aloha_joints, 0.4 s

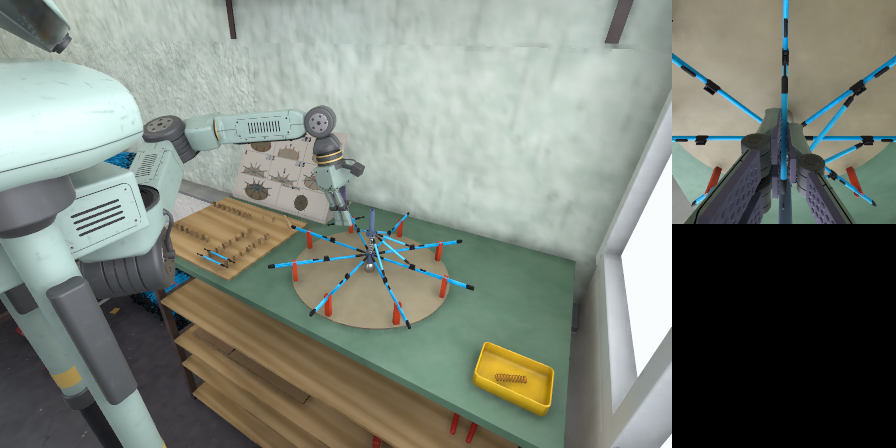R joints -49 105 79 108 66 81 28, 681 -128 139, 1 -27 -96, 100 0 0, 3. Torso joints 598. Base. Camera 25 -530 562, 73 48 -50, 54 -84 -1
[-0.848, 1.826, 1.384, 1.891, 1.147, 1.422, 0.489, 0.03, 0.598, 0.000, 0.000, 0.000]

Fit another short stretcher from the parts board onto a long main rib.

[-0.841, 1.819, 1.388, 1.895, 1.151, 1.406, 0.479, 0.00, 0.598, 0.000, 0.000, 0.000]
